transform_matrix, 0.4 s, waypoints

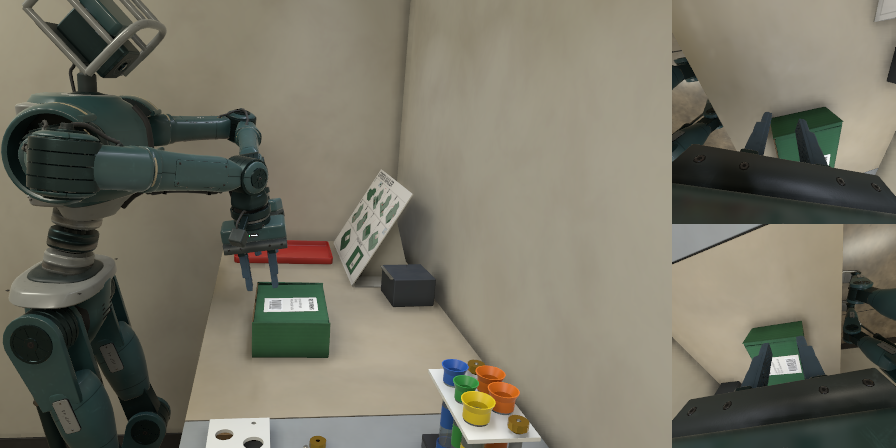R 419 -260 1035, 14 18 -97, -99 -4 -15, 35. L 403 101 987, 21 -10 -97, 93 -30 23, 35. Base. Camera 490 -1264 1403, 6 97 -24, 100 -5 5
right matrix: 0.064 -0.989 0.137 0.419 -0.983 -0.038 0.180 -0.260 -0.173 -0.146 -0.974 1.035; gripper: 0.035
left matrix: 0.316 0.926 0.205 0.403 0.948 -0.301 -0.103 0.101 -0.034 0.227 -0.973 0.987; gripper: 0.035
base: 0.000 0.000 0.000

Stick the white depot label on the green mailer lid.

done
